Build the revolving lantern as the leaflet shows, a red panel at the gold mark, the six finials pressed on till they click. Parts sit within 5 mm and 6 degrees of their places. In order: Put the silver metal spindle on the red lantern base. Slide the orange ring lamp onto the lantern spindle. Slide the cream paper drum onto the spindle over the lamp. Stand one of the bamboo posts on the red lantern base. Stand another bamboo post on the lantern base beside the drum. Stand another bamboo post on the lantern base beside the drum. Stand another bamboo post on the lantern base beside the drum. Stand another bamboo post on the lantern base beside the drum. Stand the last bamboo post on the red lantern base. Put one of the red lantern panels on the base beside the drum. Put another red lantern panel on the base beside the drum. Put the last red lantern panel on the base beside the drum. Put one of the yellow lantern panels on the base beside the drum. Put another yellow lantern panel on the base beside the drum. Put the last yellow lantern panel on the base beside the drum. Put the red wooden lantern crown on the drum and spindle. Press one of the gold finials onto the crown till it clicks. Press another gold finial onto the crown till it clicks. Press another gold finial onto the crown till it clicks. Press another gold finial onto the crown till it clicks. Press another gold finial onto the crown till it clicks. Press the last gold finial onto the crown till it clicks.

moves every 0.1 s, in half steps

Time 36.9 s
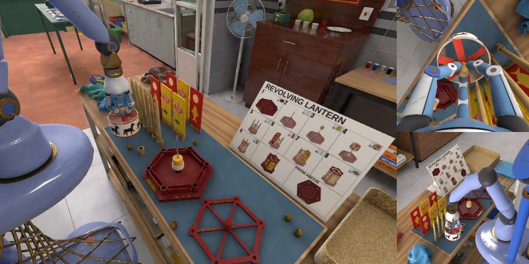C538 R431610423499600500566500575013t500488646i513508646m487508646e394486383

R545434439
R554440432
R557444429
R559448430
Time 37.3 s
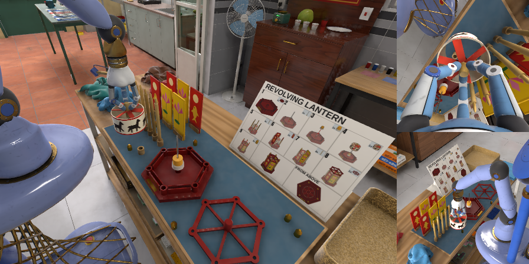C538 R442597409499600501566500575013t500488646i513508646m487508646e395481368

R560448432
R563448435
R568448438497500499500
R574450442
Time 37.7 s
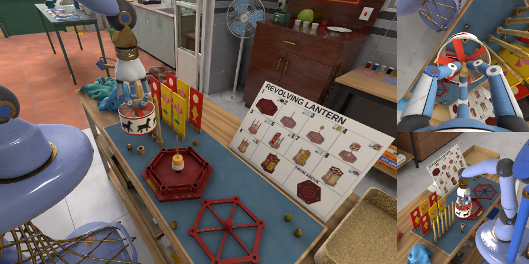C538 R455585396499600501566500575013t500488646i513508646m487508646e396480360

R579452445
R581456446
R581462446e528508533
R583476446e539514542
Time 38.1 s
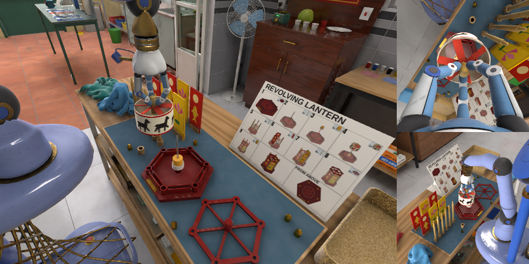C538 R473576384499600500566500575013t500488646i513508646m487508646e401481364

R581490451e550520543
R568502457e546520533
R549506469
R524504484
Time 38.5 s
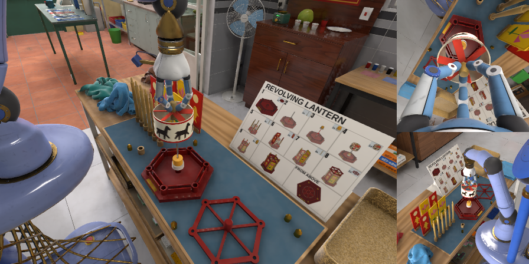C538 R487575375499600500566501575013t500488646i513508646m487508646e411485372

R509500495
hold
hold
R499502498501500497500
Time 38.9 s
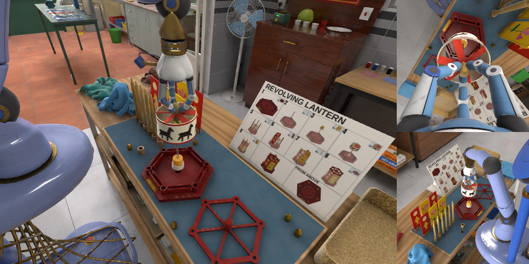C538 R488575375499600500566501575013t500488646i513508646m487508646e412485372

R500504494
R498512494
R499522498
R500538500
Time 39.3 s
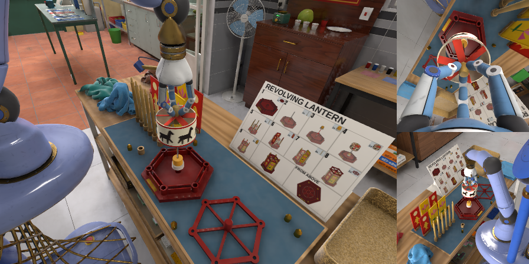C538 R488578374500600500566500575013t500488646i513508646m487508646e412486372

R500550500
R501556502
R501558502
R500550500
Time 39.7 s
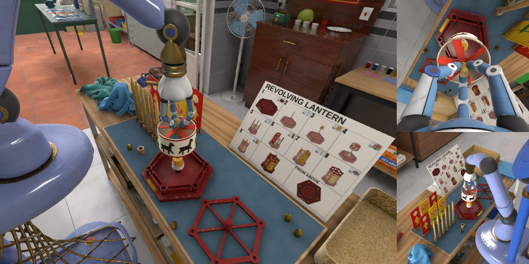C538 R488590374500600500566500575013t500488646i513508646m487508646e416488375

R499542498
R500528500t500515492i480489487m519487487
R500520500
R500510500
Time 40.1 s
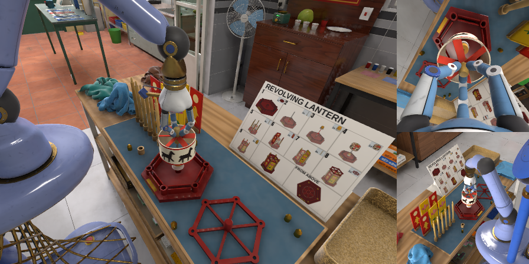C538 R488597374500600500566500575013t500488646i513508646m487508646e419490377

hold
hold
hold
Rt500508497i490494495m510493495
Rt500501500i499500500m501500500
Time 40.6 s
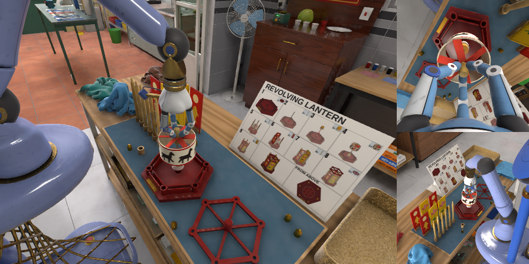C538 R488597374500600500566500575013t500487647i513508646m487508646e419490377

Rt500499500i501500500m499500500
Rt500499500i501501500m499501500
Rt500498499i501501499m499501499
Rt500498499i502501499m498501499
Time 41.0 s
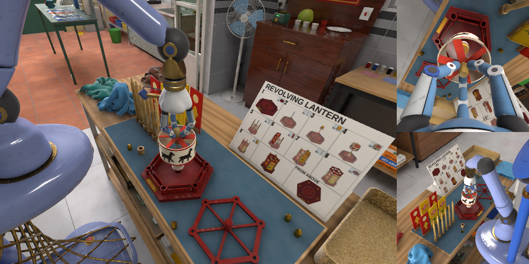C538 R488597374500600500566500575017t500485647i515509646m485509647e419490377

hold
Rt500498500
R500496500t500493500i505503501m495502500
R500490500i504502501m496502500
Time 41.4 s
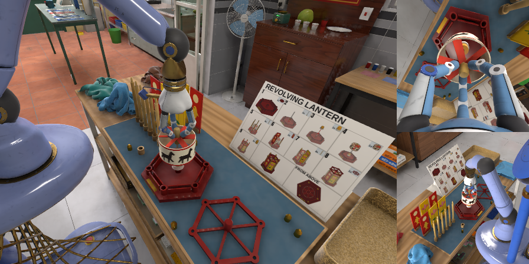C538 R488597374500600500566500575023t500481646i517511645m483510646e419490377

R500478500m497502501
R500466500
R494458508500506500500t500501500i500499500
R485454524501514502500t500505499i494496498m506497498e468488500
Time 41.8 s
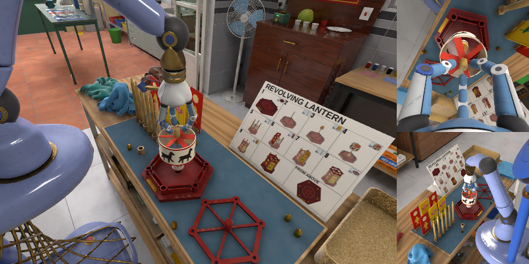C538 R488590374501600500567499574030t500477646i520512646m480512647e416488375

R474460550500520500500t500501501i499499501m502499500
R462472577500522500500t500503499i496498499m505497498
R452486591500524500500t500509496i490494495m511493494
R449496596501524502500t500500501i501500501m499500501
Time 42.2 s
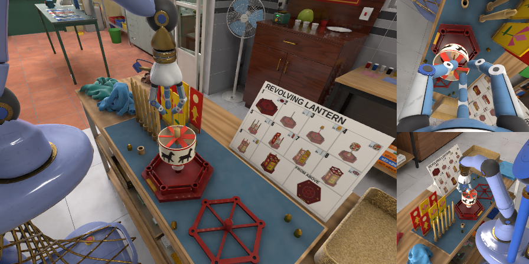C538 R480584389501600500578499562017t500483645i514508645m486508644e407486376

R450500598501522502500t500497502
R451502596501520502500
R457504581500518500500e476506529
R467504561500514500500i501501500
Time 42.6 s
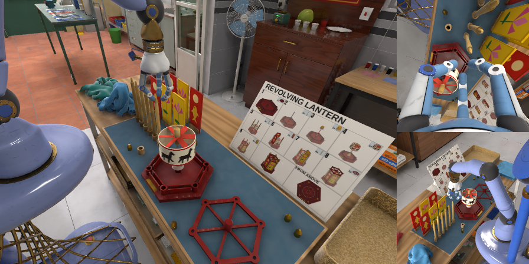C538 R470584408501600500587499549024t500480647i518510647m482510647e401486381

R480502536501508502500
R492502513
R499500503
hold
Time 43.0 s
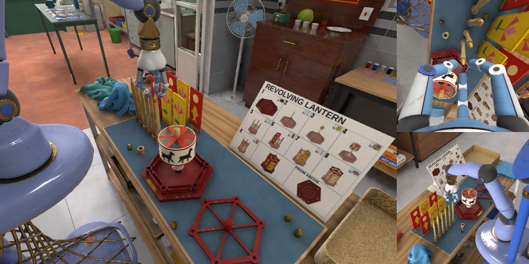C538 R467585413500600500589500546025t500480647i518510647m482510647e400487383

hold
R502524499
R503546501
R503556501
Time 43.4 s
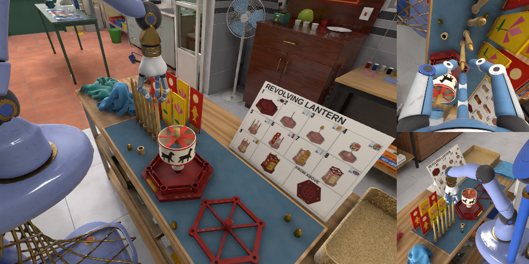C538 R467591413500600500589500546025t500480647i518510647m482510647e401488385

R500556500t500503500i497499500m503499500
R500544500t500506500i495497500m505497500
R500528500
Rt500506500i495497500m505497500
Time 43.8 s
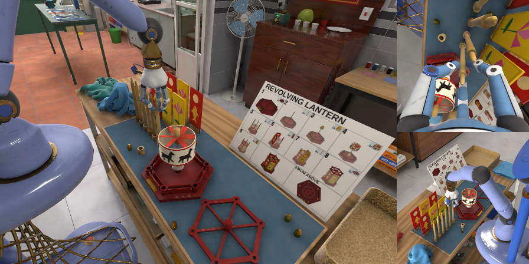C538 R467600413500600500589500546015t500485647i514508647m486508647e404491389

R499504498t500505500i495497500m505497500
Rt500505500i495497500m505497500
Rt500503498i496497497m505497497
Rt500509495i489493493m512493493
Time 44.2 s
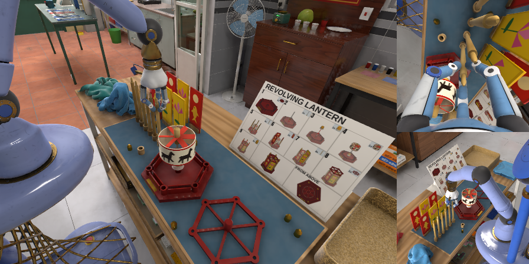C538 R467600413500600500589500546010t500488647i512506647m489506647e404491389

Rt500514491i482490487m518490487
Rt500515491i481490487m519489487
R500498500t500514492i481490488
hold
hold
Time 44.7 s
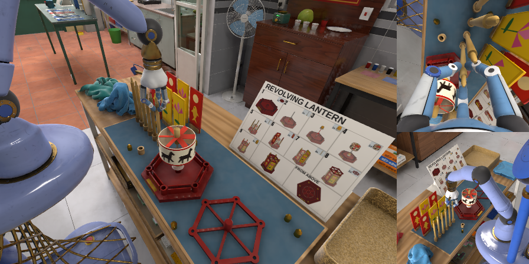C538 R467600413500600500589500546008t500489646i511506646m490506646e404491389

R500488500
R500474500
R500460500
R504450499500498500500
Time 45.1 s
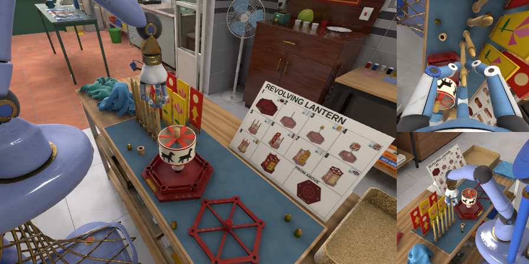C538 R467595413500600500589500546008t500489646i511506646m490506646e403489387

R517448488500490500500
R537452478500480500500
R561466461500472500500
R584480448500470500500
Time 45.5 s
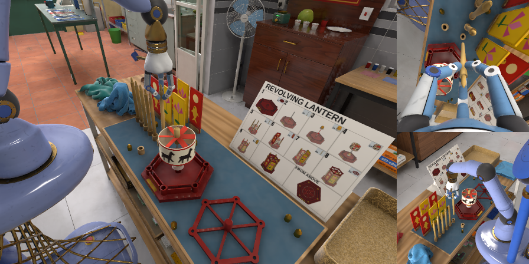C538 R475585409500600500582500557008t500489646i511506646m490506646e405488383

R594492440500470500500e561524512
R596498440500470500500
R592502439499470498500
R588502434499472498500
